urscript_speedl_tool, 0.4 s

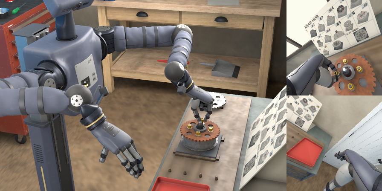R -88 721 934, 0 100 0, 91 0 -42, 96, tips 15 -12 123, 21 106 124, 4 106 125, -13 107 122, -28 104 102. L 194 852 1372, 1 100 0, -100 1 0, 1, tips 15 -35 124, 17 -58 126, 7 -43 65, -10 -41 58, -21 -40 52. Base. Camera 1826, -2 48 88, 100 4 0

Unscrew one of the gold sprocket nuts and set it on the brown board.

speedl(in_tool([0.000, 0.000, 0.000, 0.00, 0.00, 0.00]), a=5) # right
rq_move(0) # right
set_thumb([0.000, 0.000, 0.000]) # right
set_index([0.000, 0.000, 0.000]) # right
set_middle([0.000, 0.000, 0.000]) # right
set_ring([0.000, 0.000, 0.000]) # right
set_little([0.000, 0.000, 0.000]) # right
speedl(in_tool([0.000, 0.002, -0.017, 0.00, 0.00, 0.00]), a=5) # left
rq_move(255) # left
set_thumb([0.000, 0.000, 0.000]) # left
set_index([0.000, 0.000, 0.000]) # left
set_middle([0.000, -0.003, -0.004]) # left
set_ring([-0.001, -0.003, -0.002]) # left
set_little([-0.001, -0.003, -0.003]) # left
set_base([0.000, 0.000, 0.000])
